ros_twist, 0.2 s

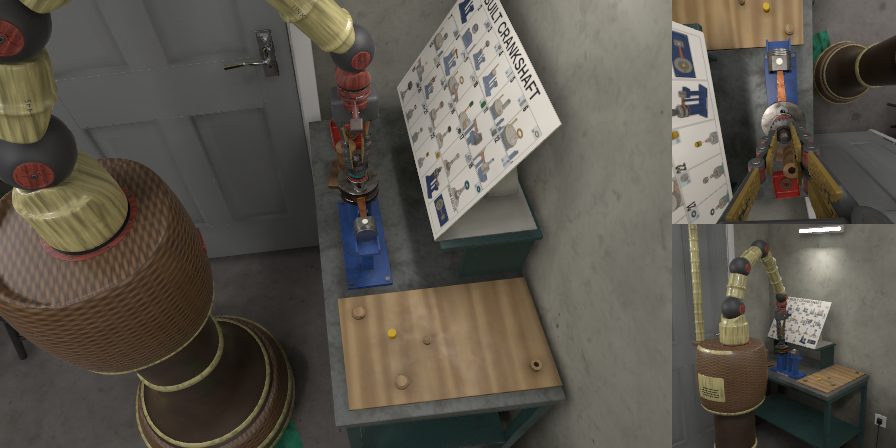R 588 -1 265, -1 0 -100, -95 32 1, 21. Base. Camera 302 -709 1096, 17 55 -82, 92 -39 -7

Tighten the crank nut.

twist: {linear: {x: 0.000, y: 0.002, z: 0.000}, angular: {x: -0.03, y: -0.03, z: -2.00}}
gripper: {position: 0.016}
cmd_vel: {linear: {x: 0.000, y: 0.000}, angular: {z: 0.00}}
